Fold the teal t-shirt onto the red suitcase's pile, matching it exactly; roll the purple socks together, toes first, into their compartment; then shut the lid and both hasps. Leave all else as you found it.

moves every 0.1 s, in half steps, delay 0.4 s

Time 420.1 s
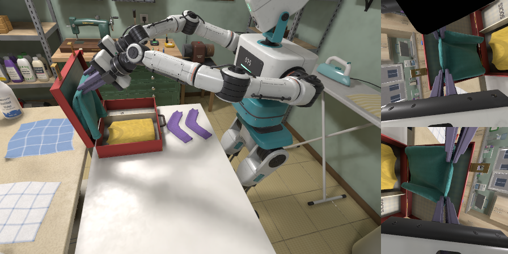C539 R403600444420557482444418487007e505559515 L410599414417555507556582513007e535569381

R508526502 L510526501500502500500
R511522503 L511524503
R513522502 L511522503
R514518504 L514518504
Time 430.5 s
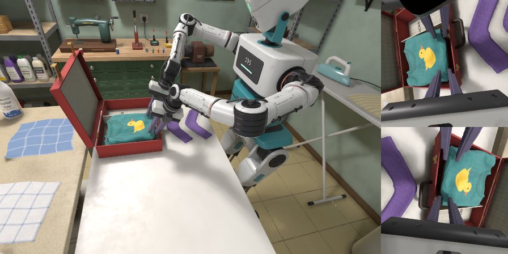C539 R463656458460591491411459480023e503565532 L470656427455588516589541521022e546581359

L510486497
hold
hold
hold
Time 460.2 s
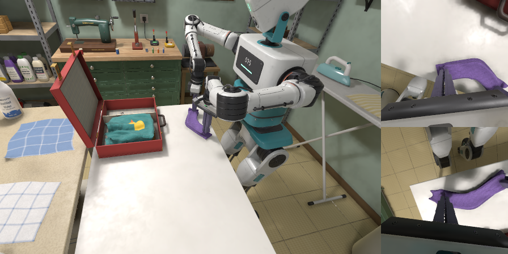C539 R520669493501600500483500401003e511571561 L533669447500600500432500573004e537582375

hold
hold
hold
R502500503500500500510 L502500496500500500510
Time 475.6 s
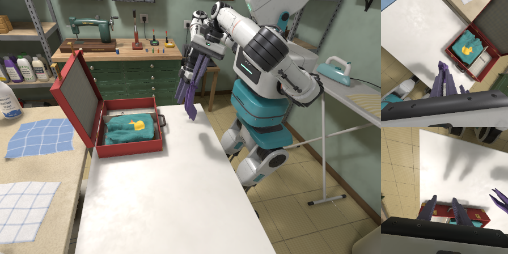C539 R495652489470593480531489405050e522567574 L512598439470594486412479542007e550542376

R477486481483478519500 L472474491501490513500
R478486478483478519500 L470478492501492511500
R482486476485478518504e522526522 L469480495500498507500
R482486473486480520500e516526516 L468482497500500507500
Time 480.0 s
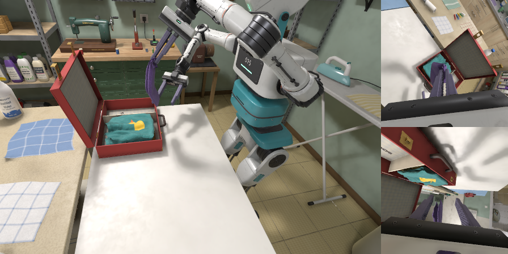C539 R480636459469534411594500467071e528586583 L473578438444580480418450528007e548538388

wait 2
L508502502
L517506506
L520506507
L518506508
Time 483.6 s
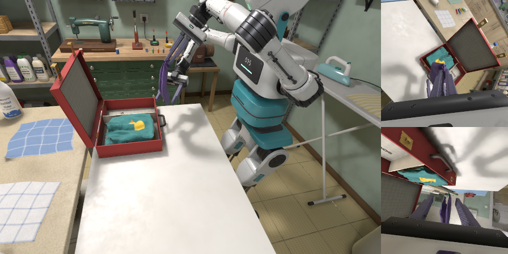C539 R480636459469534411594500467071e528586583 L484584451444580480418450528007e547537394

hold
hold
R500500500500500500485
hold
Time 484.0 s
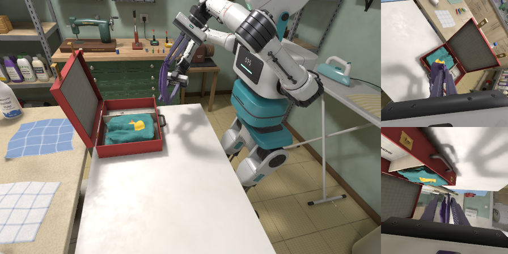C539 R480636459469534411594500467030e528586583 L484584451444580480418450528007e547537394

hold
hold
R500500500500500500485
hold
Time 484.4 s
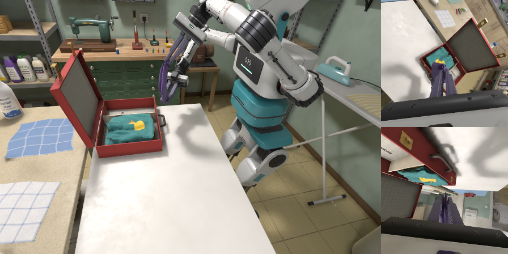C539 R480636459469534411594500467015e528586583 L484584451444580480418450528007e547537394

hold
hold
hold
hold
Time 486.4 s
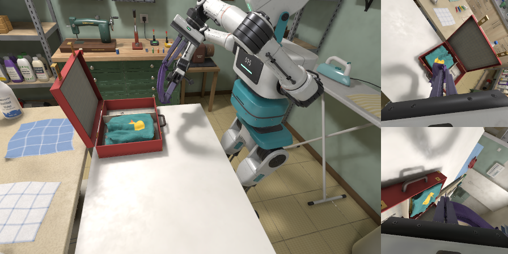C539 R480636459470534411530415457004e528585583 L482586452444581481418450529007e546538395

R500500500478524441500 L499512505502502499500e499500498
R501502502477524439500 L500512504
R500500500477524439500e505512501 L499512503502500499500
R500500500480522440500 L499510503502502499500
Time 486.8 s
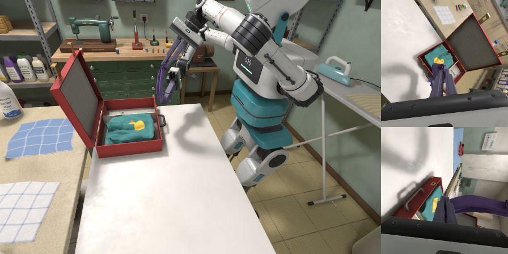C539 R480636459469535411480407470004e528585583 L481589453444581482418450528007e545539395

R500500500480522440500 L498510504502502499500
R500500500480524440500 L498510504503500501500
R500500500479524438500e503502501 L499512503503500501500
R500500500479524438500e503510501 L499512503502502499500
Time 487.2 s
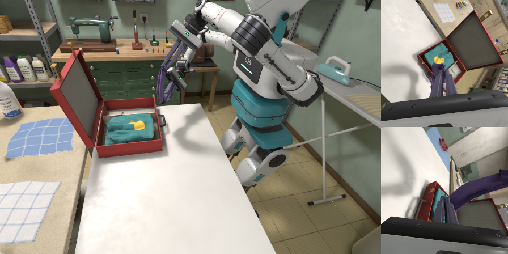C539 R480636459469534411436423493004e530589584 L481591454445581483418450528007e544540395

R500502500480524440500 L499512503502502499500
R500500500480522445500e500504500 L499510503
R500498500487514466500 L498506501502500499500
R500500500497506486500
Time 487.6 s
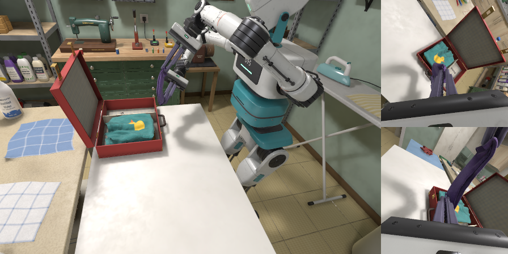C539 R480636459470534411410460516004e530589584 L481594455444582485418450528007e544541394

hold
hold
hold
hold
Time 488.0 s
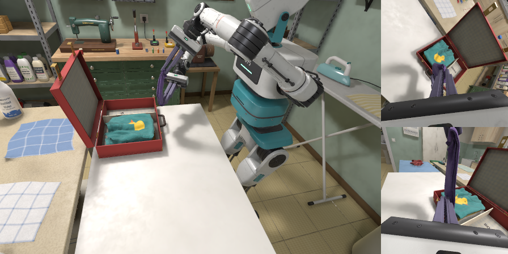C539 R480636459469534411405499532004e530590584 L481596455445582486418450528007e543542394

hold
R500500500491510475500e502506499 L501504502
R500500500482520448500 L499508503502502499500
R500500500479524438500e504508502 L499510505504502500500
R500500500479524438500 L498510504504502500500
R502500499479524438500 L499512505
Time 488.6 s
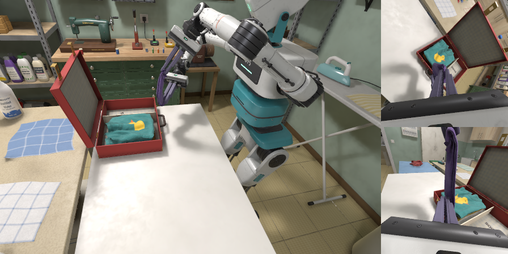C539 R480636459470535411405500532004e530590584 L480596455445583486418450528007e543542394

R500500500479526438500e501504502 L500512504502502499500
R500500500479524438500 L500510504503502498500
R500500500479524438500 L500510504
R500500500479524438500 L499510505502502499500
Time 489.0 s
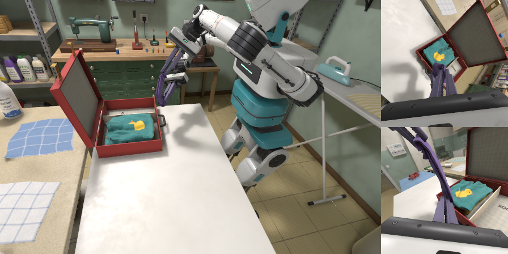C539 R480636459470535411421543544004e531591585 L480598456445583489418450528007e542543393

R500500500477524439500 L499510505502502499500
R502500499479524438500e500504500 L498510504504502500500
R502502499479524438500 L499510503504502500500
R500500500479524438500 L500510504
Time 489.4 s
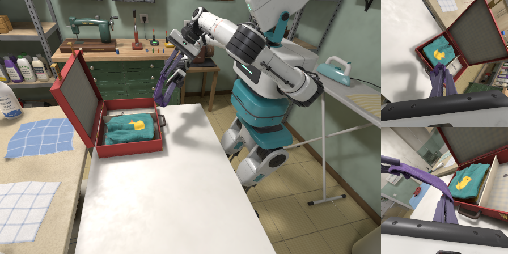C539 R480636459470535411458579545004e531592585 L480600457446584491418450528007e542545392

R500500500479526438500e499506498 L499508505502502499500
R500500500479526438500 L499510505503502498500
R500500500479522443500 L498510504
R500500500486514464500
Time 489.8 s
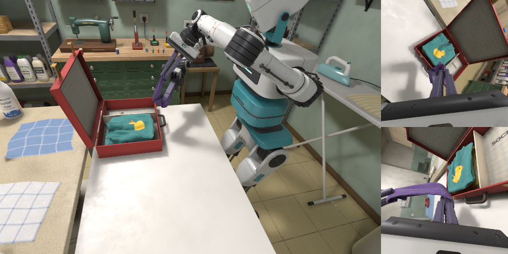C539 R480636459470534411506594534004e531592585 L480603458446584494418450528007e541547391

hold
hold
hold
hold
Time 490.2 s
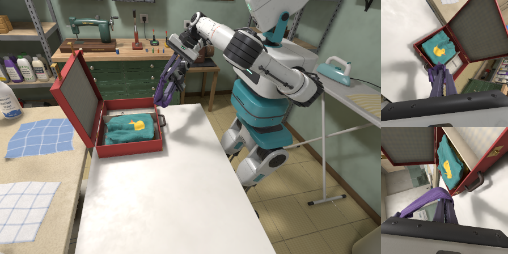C539 R480636459469534411552584515004e531593585 L479605459447585496418450528007e540548391

hold
R500500500493508479500 L500504500503502501500
R500500500485516458500 L498508501504504500500
R499500498483520450500 L498510501505502497500
R500500500483520450500 L499508503505502497500
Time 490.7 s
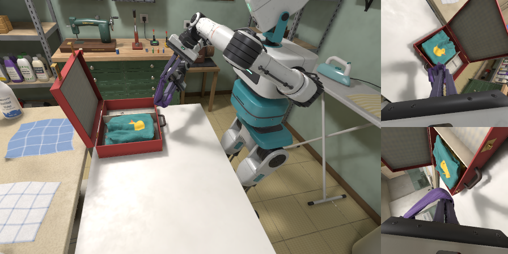C539 R480636459469534411556582512004e531593585 L479605459447585496418450528007e540548391

R500500500484520452500 L499508503504504500500
R500500500484520452500 L499510503504504500500
R500500500481518451500e497496499 L498510501505502497500
R500500500481518451500 L498508501505502497500
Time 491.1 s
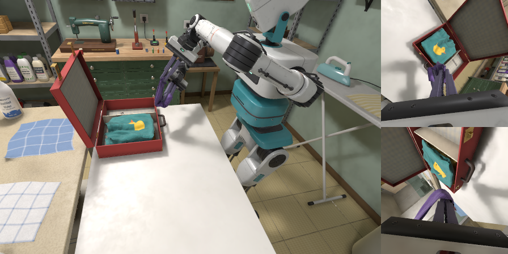C539 R480636459469534411579562497004e531594585 L479607459448585499418450528007e540549389

R498500501483520450500 L498508501504502500500
R500500500484520452500 L499510503504502500500
R502500499487516461500 L498508501503502498500
R500500500490512471500e495492499 L498506501503502498500
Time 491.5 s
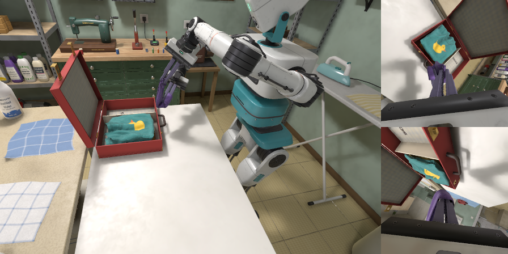C539 R480636459469534411594528479004e531593585 L479609460449586504418450528007e540552387

R501500497491510475500e490476494 L500506500e501500497
R499500498490510474500e483456491 L500506500503502501500e503504494
R498502501487514466500e487464494 L500508500504504500500e501504495
R498500501486518455500 L500510500506504499500e499514487
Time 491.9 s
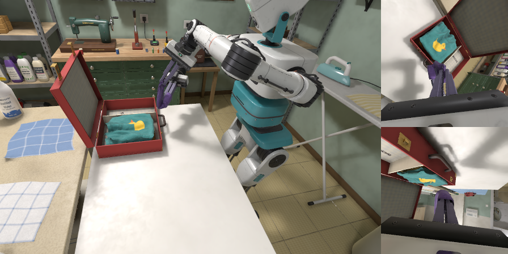C539 R480636459469535411594495466004e531593585 L478611460450586507418450528007e539554385

R501500502484518452500 L501510502506504499500
R500500500484518452500 L499512503505504497500
R500502500482518453500 L498512501505504497500
R500500500483518454500 L500512500506502499500
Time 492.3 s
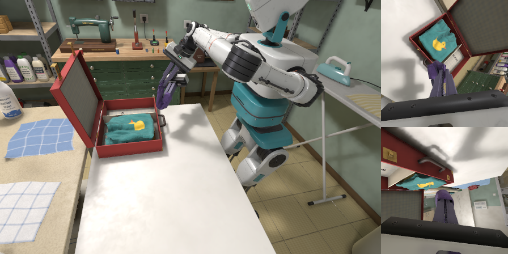C539 R480636459469534411586470459004e528586583 L478612460451586510418450528007e539554384

R500500500485520453500 L500512500506502499500
R500500500484518452500 L500512500506504499500
R500500500482518453500 L498512501505504497500
R500500500484518456500 L499510503505504497500
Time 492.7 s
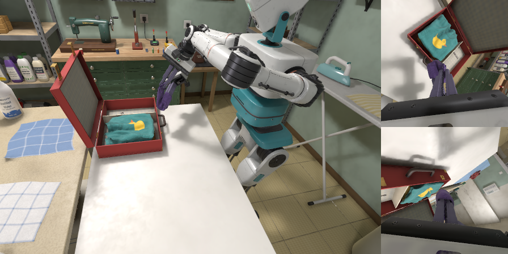C539 R480636459470534411562437454004e528586583 L478615460453587515418450529007e539558381

R500498500491510475500
R500500500498502492500
L500500500
R500500500
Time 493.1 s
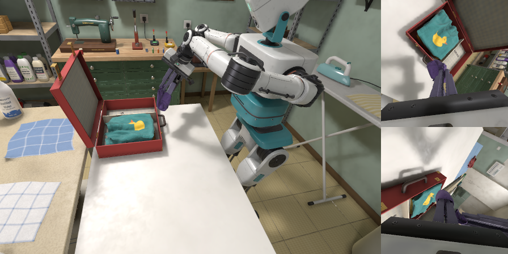C539 R480636459469534411529415457004e528586583 L478618461454587520418450528007e539561378

hold
hold
hold
hold
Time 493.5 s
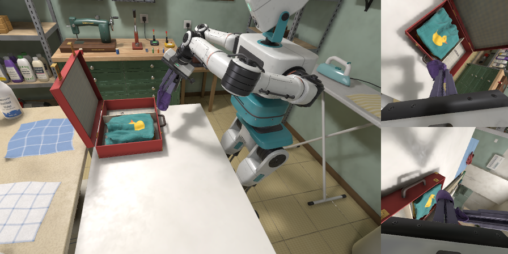C539 R480636459470535411522412458004e528585583 L478618461455587521418450529007e539561377

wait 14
L505502497503500501500
L513502495504502500500
L515504494506504499500
L513504495506504499500
L513506495504502500500
L513506495504502500500
L514508497507504500500
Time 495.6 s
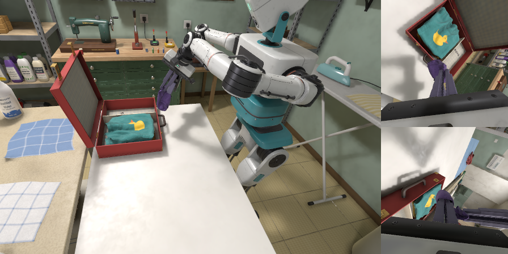C539 R480636459470535411522412458004e528585583 L480618460455586523418450528007e540562375

L512508498507504500500
L512510498505504501500
L512512498505504501500
L511514499505504501500
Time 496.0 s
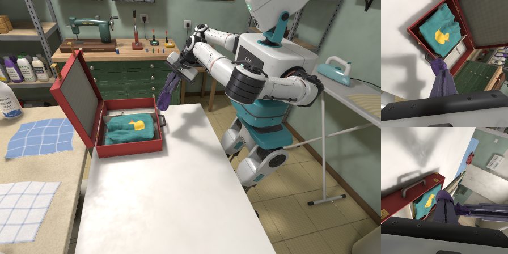C539 R480636459470535411522412458004e528585583 L483620459456585528419449528007e541564371

L509512499504502500500
L508512502504502500500
L508510502505504501500
L507510500505502501500
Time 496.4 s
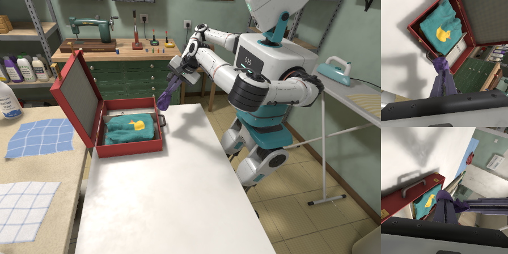C539 R480636459470535411522412458004e528585583 L485622458456583533420446528007e543567366

L505512501505502501500
L504512502505504501500
L503510501
L503506501
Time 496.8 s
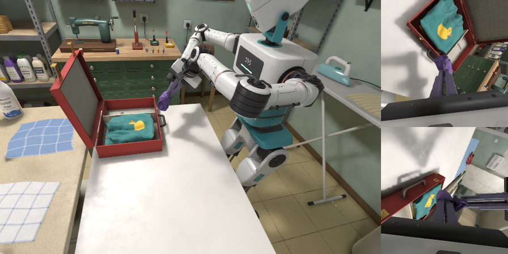C539 R480636459470535411522412458004e528585583 L487624459456582537421445528007e544570364

hold
hold
hold
hold
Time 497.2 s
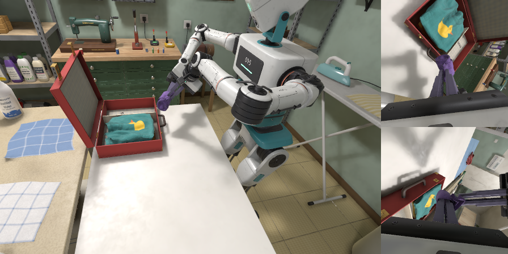C539 R480636459470535411522412458004e528585583 L488627459455580541422443527007e545573361

L507504500500500500504
L512506500500500500516
L511508499
L510506497500500500520
L508504498
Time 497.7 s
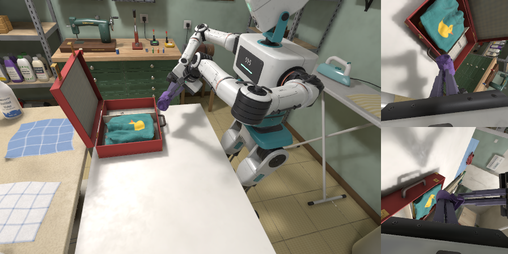C539 R480636459470535411522412458004e528585583 L488627459455580541422443527007e545573361

L505502497502500499508
L502502496501500497500
L502500496499502494508
L503498498498502492500e499488503
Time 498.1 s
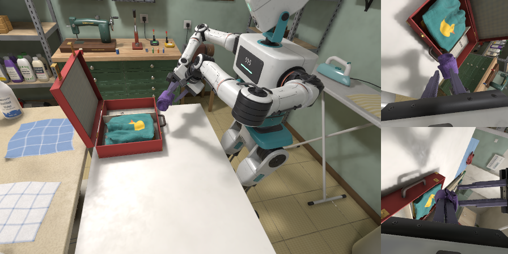C539 R480636459469535411522412458004e528585583 L490628459455580541423443527035e546573361

L502498496498502492509
L502496496498500492500
L502496496499500494500
L502498496
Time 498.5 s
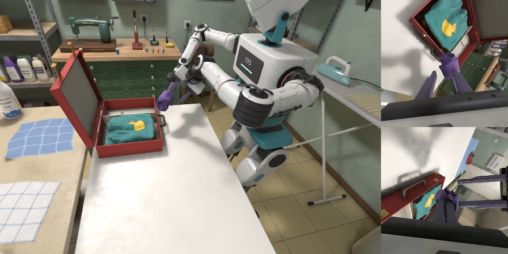C539 R480636459469535411522412458004e528585583 L491629458457581541421445527051e546574360

L501500497501500497500
hold
L500500500500500500500
hold
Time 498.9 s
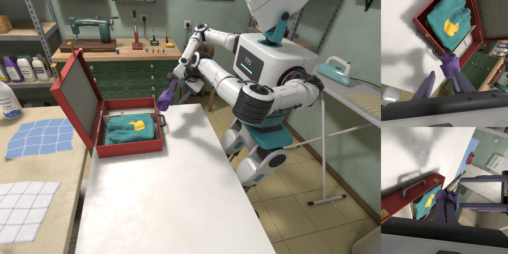C539 R480636459470535411522412458004e528585583 L492628457462583540419449528060e546572361

hold
hold
hold
hold
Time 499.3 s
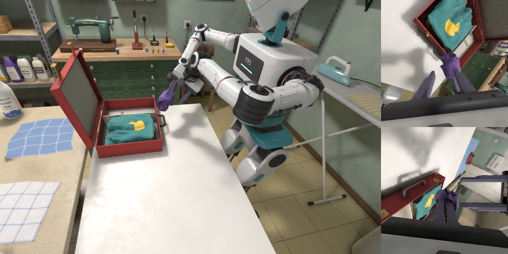C539 R480636459470535411522412458004e528585583 L492628457463584541418450528060e546572361

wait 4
L491494496499500494506
L484490493498500488512
L482490492497502483500
L482492492497502483517
L483494494497502483500
L485496495498502485507
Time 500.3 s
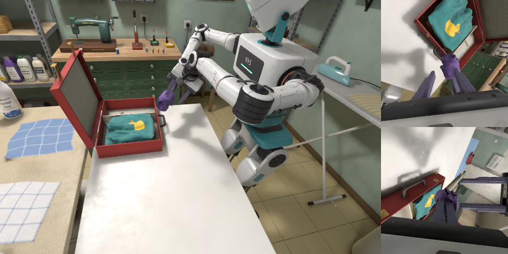C539 R480636459469535411522412458004e528585583 L491627456466585540417453528060e546572361

L484498493498500485500
L483500494498500485500
L481502495498502485500
L481504495498502485500
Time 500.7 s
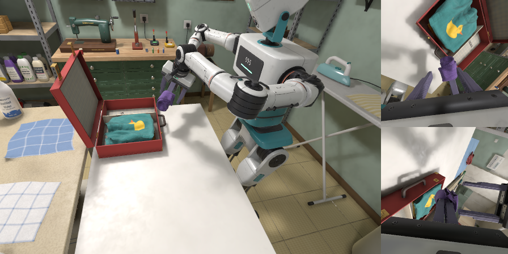C539 R480636459469535411522412458004e528585583 L487625455478589539412465531086e543571365

L481506495497500486500
L482508497497500486503
L486512496497500486500
L492514498498500485500
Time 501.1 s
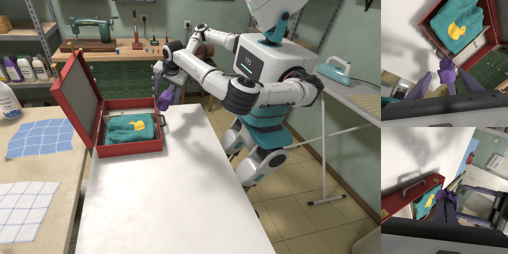C539 R480636459469535411522412458004e528585583 L483626453489592538408476532086e540572370

L497516502
L499518505499500498500
L499520505
L500524507
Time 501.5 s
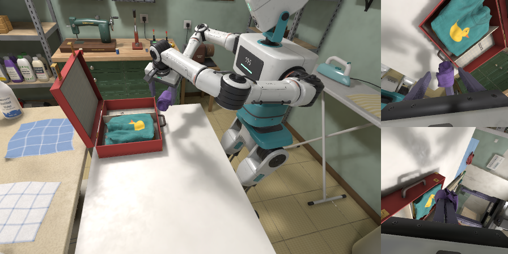C539 R480636459469535411522412458004e528585583 L480628452500593536406487533089e536573378

L501528511499500498500
L504530511
L503532514
L505532513
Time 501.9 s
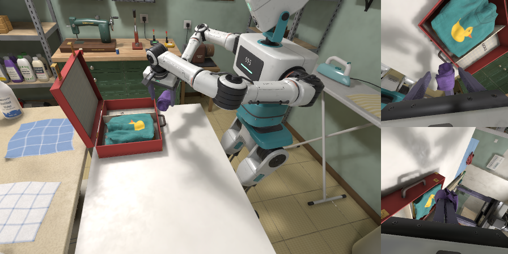C539 R480636459470535411522412458004e528585583 L479632454502593535406490533089e535575381

L504522507
L501508502
hold
hold
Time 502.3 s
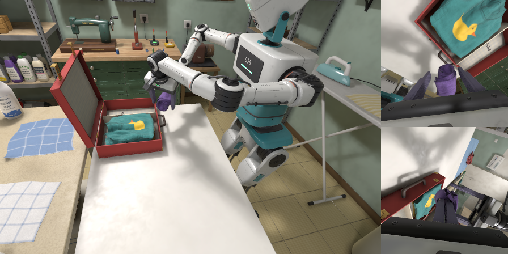C539 R480636459470535411522412458004e528585583 L480639456503594535406491533089e534578382

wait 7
L498502501499500498497
L498504501
L499506503500500500500
hold
L500502500500500500497
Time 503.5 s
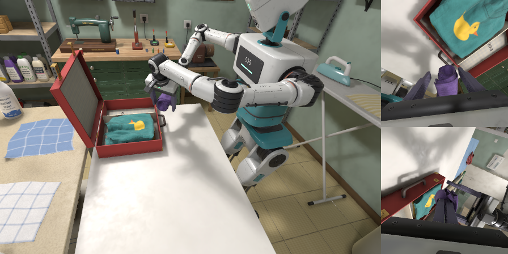C539 R480636459470535411522412458004e528585583 L480641457503594535406491533089e534579382

L500502500500500500497
L500502500500500500497
L498502501500500500497
L498500501500500500497
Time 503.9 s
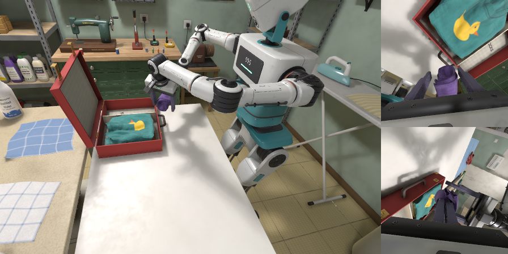C539 R480636459470535411522412458004e528585583 L480641457504594535406491533086e533580383

L500500500500500500497
L500500500500500500497
L500500500500500500497
L500500500500500500497
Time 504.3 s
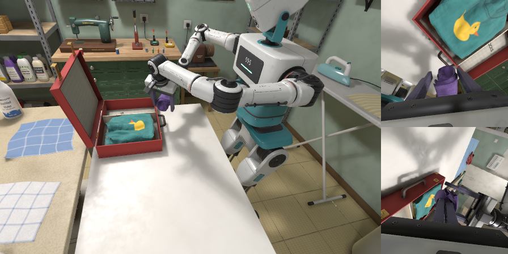C539 R480636459470535411522412458004e528585583 L480642457504594535406491533080e533580384

L500500500500500500497
L500500500500500500497
L500500500500500500497
L500500500500500500497
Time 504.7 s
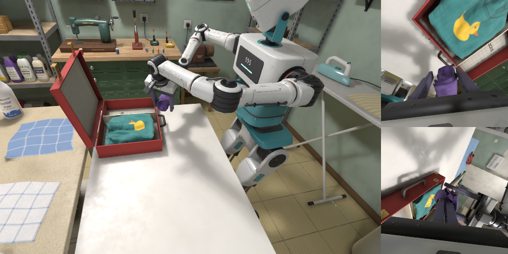C539 R480636459470535411522412458004e528585583 L480642457504594535406491533074e533580384

L500500500500500500497
L500500500500500500497
L500500500500500500497
L500500500500500500497
